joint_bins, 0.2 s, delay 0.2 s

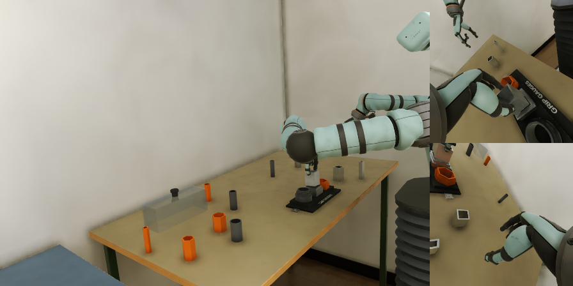R joints 38 81 -20 120 95 -73 40, 496 -288 148, 0 0 -100, 89 46 0, 37, tips 12 5 105, 13 73 105, 5 36 62. L joints 80 50 -63 97 123 -76 -9, 494 59 109, -8 7 -99, -1 100 7, 23, tips 13 -15 104, 13 -62 105, 5 -38 53. Torso joints 177. Base. Camera -72 1208 507, 66 -72 -20, -75 -66 -8

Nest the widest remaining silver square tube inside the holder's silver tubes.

128 128 128 128 128 128 128 120 128 128 128 128 128 128 128 128 128 127 127 128 127 127 129 127 22 128 128 128 128 128 128 128 128 128 128 128 128 128
